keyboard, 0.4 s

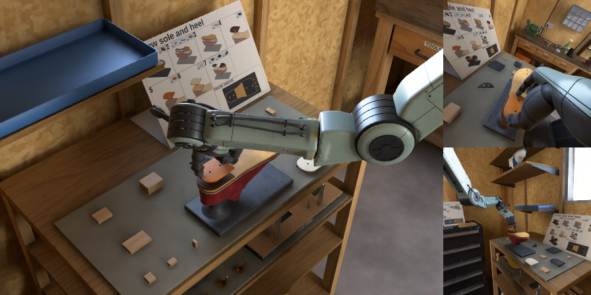R -18 827 897, -16 97 17, 72 0 69, 35, tips 19 20 149, 20 93 150, 8 54 76, -13 51 67. Camera 1808, 0 66 75, 100 -1 0

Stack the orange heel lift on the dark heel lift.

> d1 f7 w2 i1 j2 x16
